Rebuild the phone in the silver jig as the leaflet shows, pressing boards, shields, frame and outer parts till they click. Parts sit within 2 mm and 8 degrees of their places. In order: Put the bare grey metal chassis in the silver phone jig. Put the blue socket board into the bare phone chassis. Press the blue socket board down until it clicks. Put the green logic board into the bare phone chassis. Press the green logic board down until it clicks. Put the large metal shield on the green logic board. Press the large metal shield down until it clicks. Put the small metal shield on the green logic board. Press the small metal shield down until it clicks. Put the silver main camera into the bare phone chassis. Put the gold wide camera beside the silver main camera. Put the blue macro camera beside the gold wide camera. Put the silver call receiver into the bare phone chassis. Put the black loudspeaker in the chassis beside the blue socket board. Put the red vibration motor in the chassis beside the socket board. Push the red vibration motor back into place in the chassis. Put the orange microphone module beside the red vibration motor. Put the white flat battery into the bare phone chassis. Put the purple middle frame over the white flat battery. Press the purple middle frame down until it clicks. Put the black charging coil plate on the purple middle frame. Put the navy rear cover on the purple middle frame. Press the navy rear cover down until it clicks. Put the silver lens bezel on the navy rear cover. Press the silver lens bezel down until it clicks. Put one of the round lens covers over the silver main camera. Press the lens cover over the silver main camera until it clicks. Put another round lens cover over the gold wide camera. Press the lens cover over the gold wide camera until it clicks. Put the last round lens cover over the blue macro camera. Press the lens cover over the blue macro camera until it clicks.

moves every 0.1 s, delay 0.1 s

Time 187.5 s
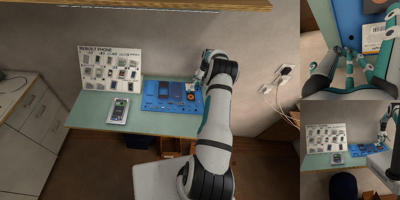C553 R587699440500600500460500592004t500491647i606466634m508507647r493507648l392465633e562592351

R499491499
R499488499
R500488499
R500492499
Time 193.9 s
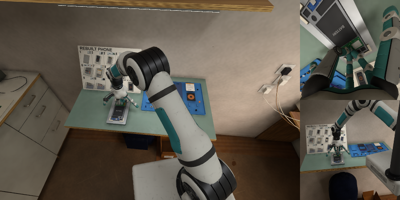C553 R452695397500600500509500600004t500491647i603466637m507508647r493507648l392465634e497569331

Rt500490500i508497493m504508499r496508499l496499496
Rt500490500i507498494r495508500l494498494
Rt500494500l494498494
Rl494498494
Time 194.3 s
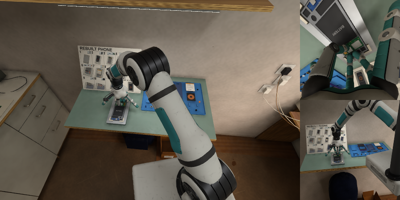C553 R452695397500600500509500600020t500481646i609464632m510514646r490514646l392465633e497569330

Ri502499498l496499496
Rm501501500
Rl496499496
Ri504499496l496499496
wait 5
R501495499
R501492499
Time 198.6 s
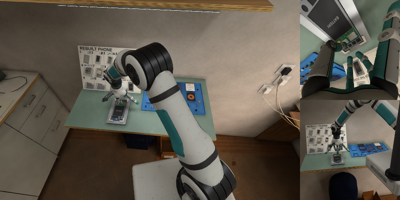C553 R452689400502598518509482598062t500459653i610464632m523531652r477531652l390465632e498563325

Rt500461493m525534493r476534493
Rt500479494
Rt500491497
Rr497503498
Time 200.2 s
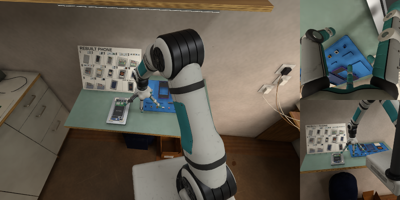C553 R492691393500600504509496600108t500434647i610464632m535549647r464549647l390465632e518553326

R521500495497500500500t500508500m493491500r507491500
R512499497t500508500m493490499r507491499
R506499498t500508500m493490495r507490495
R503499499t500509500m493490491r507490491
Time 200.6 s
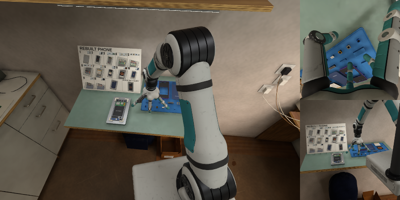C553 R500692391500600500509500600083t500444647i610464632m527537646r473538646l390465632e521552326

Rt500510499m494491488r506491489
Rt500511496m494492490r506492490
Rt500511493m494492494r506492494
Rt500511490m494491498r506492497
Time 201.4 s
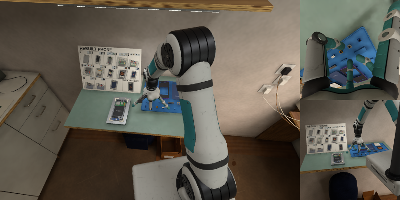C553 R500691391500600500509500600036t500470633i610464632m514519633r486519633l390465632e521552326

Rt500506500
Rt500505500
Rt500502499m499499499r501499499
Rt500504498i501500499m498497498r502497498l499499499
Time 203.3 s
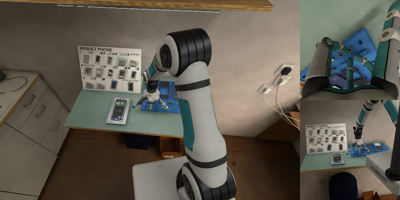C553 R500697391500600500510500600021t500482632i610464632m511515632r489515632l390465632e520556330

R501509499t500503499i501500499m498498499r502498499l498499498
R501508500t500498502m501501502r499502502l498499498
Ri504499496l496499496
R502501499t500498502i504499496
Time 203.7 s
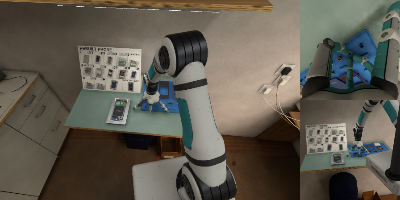C553 R500701391500600500510500600017t500484631i608465633m509513632r490514631l392465633e519558332

Ri504498496l496499496
Rl498499498
Rt500502500m499499500r501499500l496498496
Rt500505500m497496500r502496500
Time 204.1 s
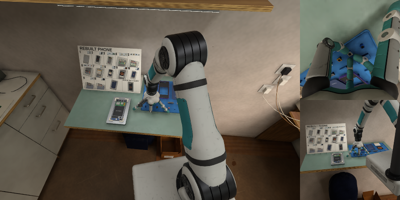C553 R500701391500600500510500600019t500483633i610464632m510514632r490515632l391465633e519558332

Rt500505500i503499497
Rt500505500m497496500r503496500
Rt500505500m497496500r503496500
Rt500500499m500500499r502498500
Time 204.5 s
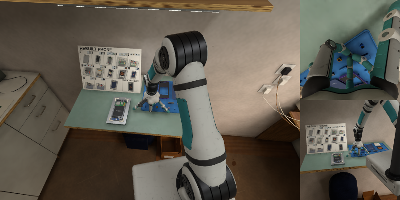C553 R500701391500600500510500600010t500487634i610464632m508511634r492511633l390464631e519558332

Rt500502498i502500498m499498498r501499498l499500499
Ri501500499
Ri500501500l501500500
hold
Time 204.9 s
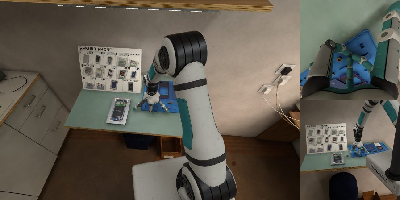C553 R500701391500600500510500600010t500487633i608465634m508511633r492511632l391465633e519558332

hold
R501497499i502499498l498500498
R501495499
R501493499
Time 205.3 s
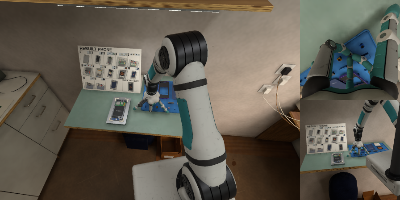C553 R500700391500600500510500600010t500487633i606466635m508511633r492511632l395466636e519557331

R501493499
hold
hold
R501499500
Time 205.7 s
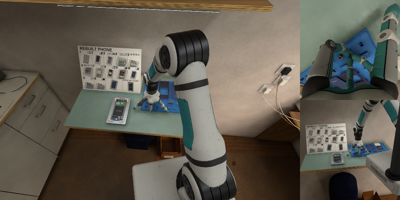C553 R500699391500600500510500600010t500487633i606466635m508511633r492511632l396466637e520556330

hold
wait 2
R495494500
R487488502
R473485505
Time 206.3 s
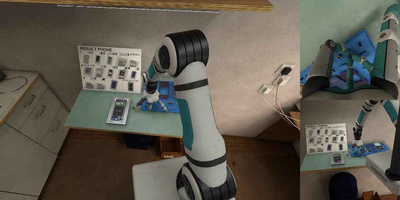C553 R497696392500600500510500600010t500487633i606466635m508511633r492511632l396466637e519556329

R462487507
R456490508
R454493509
R453495509
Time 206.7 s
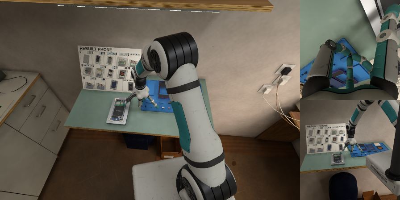C553 R479692395501600500510500600010t500487633i606466635m508511633r492511632l396466637e511559329

R453498509
R453501509
R453503508
R455505508
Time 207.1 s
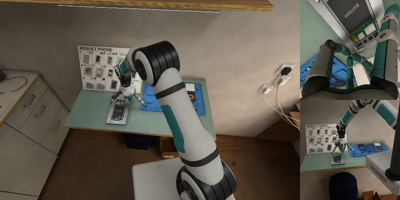C553 R458693399501600500510500600010t500487633i606466635m508511633r492511632l396466637e501567331

R460507507
R471508505r501500500
R483507503
R492504501
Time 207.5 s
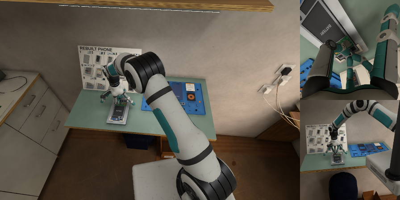C553 R445696402501600500510500600010t500487633i606466635m508511633r492511632l396466637e494576333

R497501500
R499499500
hold
hold
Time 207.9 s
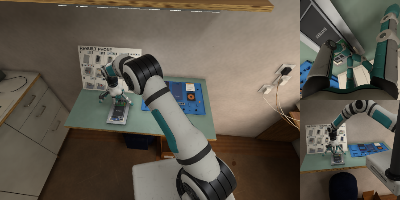C553 R444697402500600500509500600010t500487633i606466635m508511633r492511633l396466637e493577333

hold
R502499499
hold
Rr500499500
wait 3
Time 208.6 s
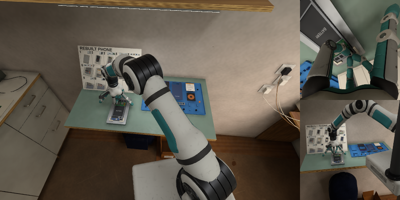C553 R444697402500600500509500600010t500487633i606466635m508511633r492511633l396466637e493577333

hold
hold
R501503499
R501506499
R501505499
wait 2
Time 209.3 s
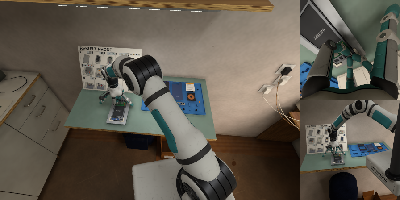C553 R444699402500600500510500600010t500487633i606466635m508511633r492511633l396466637e493578334

R501499499
Rt500501499i502499498r500499499l496499497
Rt500501500i501500499m500499500l499500499
Rt500499500i501500500m500501500r500501500l501500500
Rm501501500l501500501
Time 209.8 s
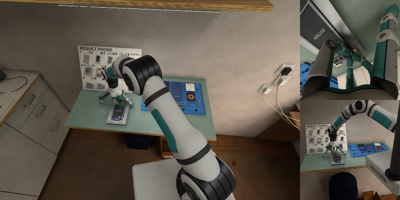C553 R444699402500600500510500600010t500487633i605466636m508511633r492511633l395466636e493578334

Rt500498500r499501500l503501502
Rt500498500i501500500m501502500r499502500
Rt500496500m502503500r497503500l502501502
Rt500491500i502499498m504505500r496505500l497499498
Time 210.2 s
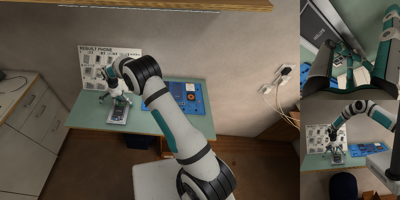C553 R444699402500600500509500600013t500486632i607466635m508512633r491512633l398467638e493578334

Ri504498497m504505500l492497494
Rt500495500i504498496m504505500r498503500
Rt500499500i504498496l493498494
Ri504499496l496499497
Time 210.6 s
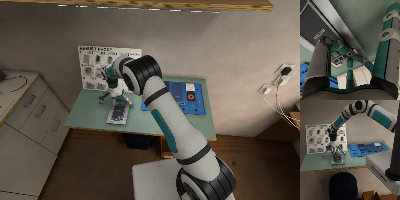C553 R444699402500600500509500600027t500478632i609465633m512517632r487517633l392465634e493578334

Rm500500501l496499496
Ri503499498m500499500
hold
hold
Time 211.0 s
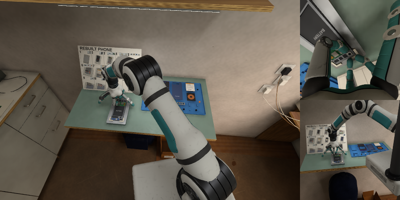C553 R444699402500600500509500600027t500478632i613463629m513518632r487517633l388464630e493578334

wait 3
R501495499
R501491500m499500501
R502492505501499500500
R502497510503499500500
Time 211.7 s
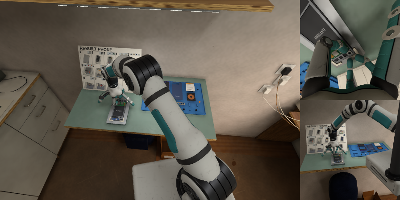C553 R444697403500600500509500600027t500478632i613463629m513517633r487517633l388464629e493577334

R502501511503500500500
R502503509502500500500m500500499
R502503505
R502502502501500500500
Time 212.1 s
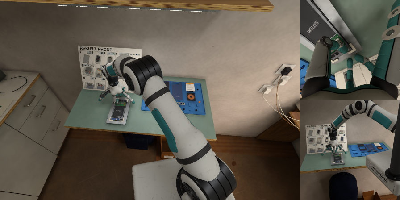C553 R444698407500600503509497600027t500478632i613463629m512517633r487517633l388464629e493580335

hold
hold
R501500499t500500501
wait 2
R501495499
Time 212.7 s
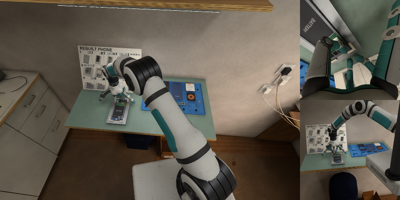C553 R444699408501600504509496600026t500479632i613463629m512517632r487517633l388464629e493580335

R503491499
R510487497
R520486494
R534488490500499500500
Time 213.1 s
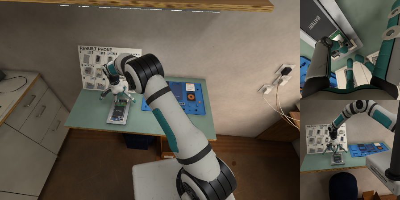C553 R448694406500600504509496600027t500478633i613463629m512517632r487517633l388464629e496575334

R546490487499498500500
R553492486
R555494486499499500500
R555496485498498500500
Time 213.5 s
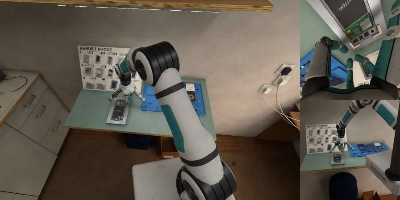C553 R469691401500600503506497600027t500478633i613463629m512517632r487517633l388464629e506563331

R554497485
R554498485499498499500
R554499485499498499500
R553500485499498500500
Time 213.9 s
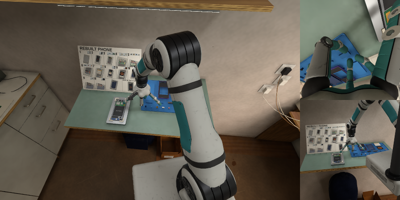C553 R492691395500600502503498600027t500478633i613463629m512517632r487517633l388464629e517555328

R549501486499498500500
R538501489
R525500493
R514500496
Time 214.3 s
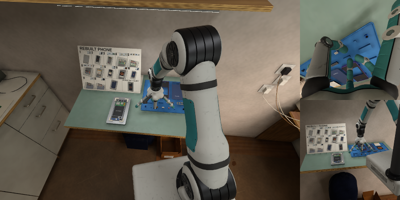C553 R507692391500600501501499600027t500478633i613463629m512517632r487517633l388464629e524551326

R507500498
R503499499
hold
hold
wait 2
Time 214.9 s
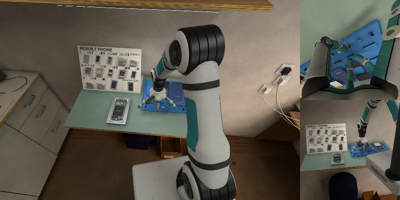C553 R509692390500600501502499600027t500478633i613463629m512517632r487517633l388464629e525551326

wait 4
R502504499499501500500t500504500m499497500r502497500
R502508499t500502499m499498500r501498499
R501511499500502500500t500508495i496501503m496494496r505494496l504501503
R501511499501503500500t500502500i500500499m499499500r501498500l499500500
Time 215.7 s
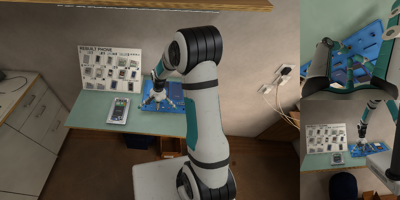C553 R509695390500600500503500600020t500482631i612464630m511515632r489515632l389464630e525553328

R501511499t500502499i499500500m499498499r502498499l500499500
R501511499500502500500t500505497i497501503m497495497r503495497l503501503
R501510499t500500501i502500499m500501501r500500501l499500499
R501508499t500498502i501500499r499502502
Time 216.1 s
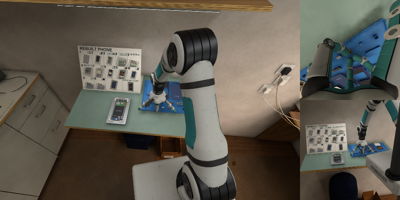C553 R509700390501600500506500600011t500487629i610464631m508511630r492511630l390464632e524556331

R502505499i503499498m502503503
Rl499499499
Rt500499501
hold
Rt500501500m499499500r501499500
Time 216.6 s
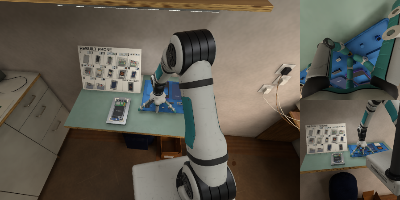C553 R510701390500600500506500600018t500483633i613463629m510514632r490514632l387463629e524556332

Rt500505500m497496500r503496500
hold
Rt500505500m497496500r503496500
Rt500505500m497496500r503496500
Rt500501500m500499500r500499500
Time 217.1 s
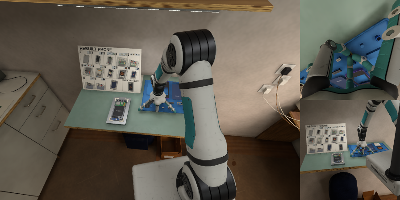C553 R510701390500600500506500600009t500488633i613463629m508510633r493510633l387463629e524556331

Rt500501498i498501502m499499498r501499498l502501502
Ri496501503l504502504
Ri496501504l505502504
Ri495501504l504501503
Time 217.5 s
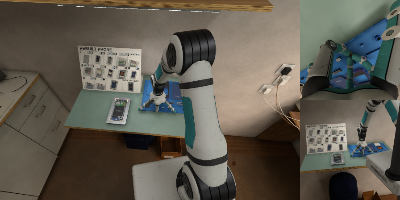C553 R510701390501600500506500600009t500488632i610464632m508510632r493510632l391465632e524556331

Ri496501503l503501502
R501498499i498501502l502500502
R501494499t500501500i499501501
R501491499
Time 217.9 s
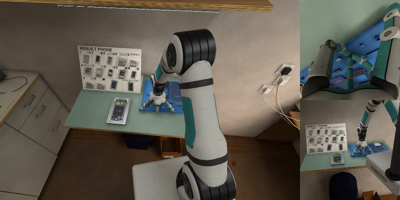C553 R510700390501600500506500600009t500488632i607465634m508510632r493510632l393465635e524556331

R501493499i500500499l501500500
Rt500501499i499500500l499500499
Rm499500500l499500499
Rl500501500
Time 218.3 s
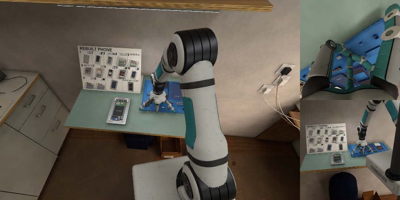C553 R510699390500600500506500600009t500488632i605466635m508510632r493510632l394465635e524555330

R500498499
R494493501
R485488502
R471485505
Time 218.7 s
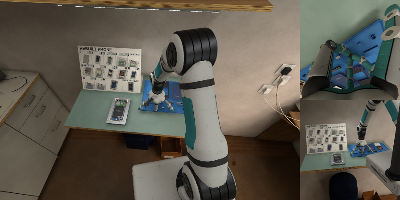C553 R506697391501600500506500600009t500488632i605466635m507510633r493510632l395466635e523554329

R458486508
R451489509500501500500
R449493509
R449496509500501501500
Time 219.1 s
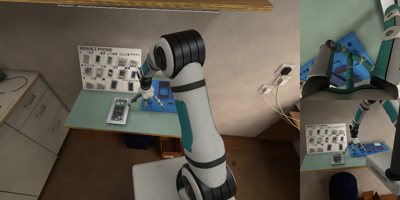C553 R486692395501600500507500600009t500488632i605466635m507510633r493510632l395466635e514557329

R449498509
R449500509
R449503509500501501500
R451506508
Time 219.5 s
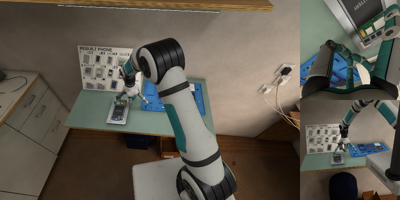C553 R464692399501600500509500600009t500488632i605466635m507510633r493510632l395466635e504565331

R456508507
R467508505
R480508504
R491505502
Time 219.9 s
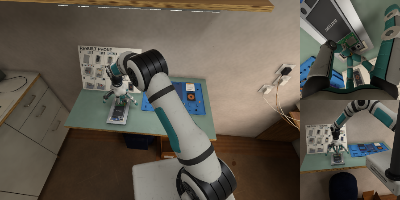C553 R449696402500600500509500600009t500488632i605466635m507510633r493510632l395466635e496574333

R497502500
hold
hold
hold
hold
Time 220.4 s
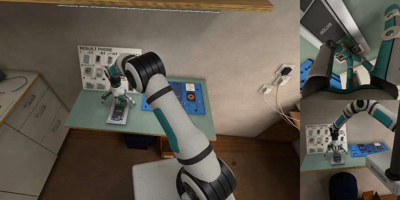C553 R448697402500600500509500600009t500488632i605466635m507510633r493510632l395466635e495575333

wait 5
R501503499500501500500
R501506499
hold
hold
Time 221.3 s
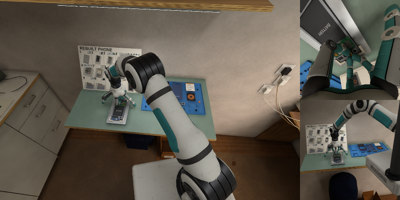C553 R448699402500600500510500600009t500488632i605466635m507510632r493510632l395466635e495576334

R502499499
hold
hold
hold
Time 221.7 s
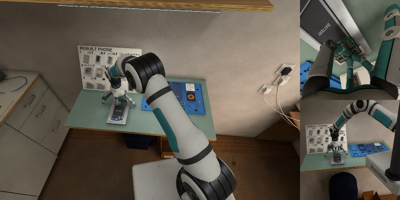C553 R448699402500600500510500600009t500488632i605466635m507510633r493510632l395466635e495576334

hold
R501499499r500499500
Rt500500501m500499500r500499500
Rt500499500m500501500r500501500
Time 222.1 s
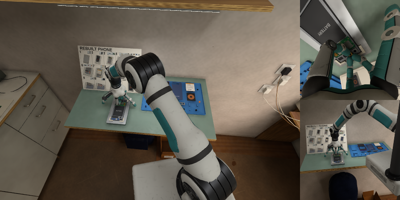C553 R448699402500600500510500600009t500488632i605466635m508510633r492510633l395466635e495576334

Rm501501500r499501500
Rt500498500m501502500r499502500
Rt500498500r499502500
Rt500494500m503504500r497504500
Rt500491500i504499497m504505500r496505500l496499497
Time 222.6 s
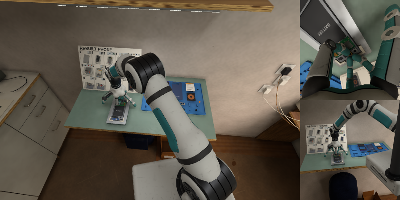C553 R448699402500600500510500600013t500486632i605466635m509512633r491512633l395466635e495576334

Rt500494500i506498496l495498496
Rr498503500l494498495
Ri504499497m502502500l496498496
hold
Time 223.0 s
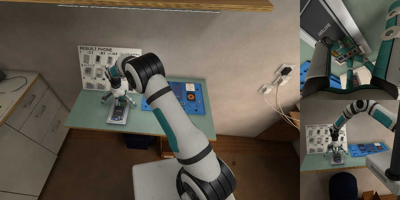C553 R448699402500600500510500600025t500479632i611464631m512516632r488516632l389465631e495576334

Rm501502500
Rm500501500
hold
Rl499500500
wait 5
R501495499
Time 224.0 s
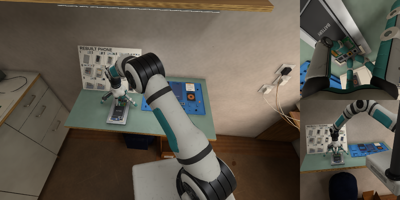C553 R448699402500600500510500600026t500479632i613464630m513517632r488517632l387464629e495576334

R501491500501500500500
R501492505502500500500
R501497510502500500500
R502501511502500500500
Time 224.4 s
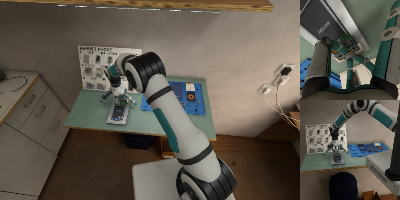C553 R448697404500600502510498600026t500479632i613464630m512518632r488517632l387464629e495576334

R502503509503500500500
R502503506
R502502502
R502501500
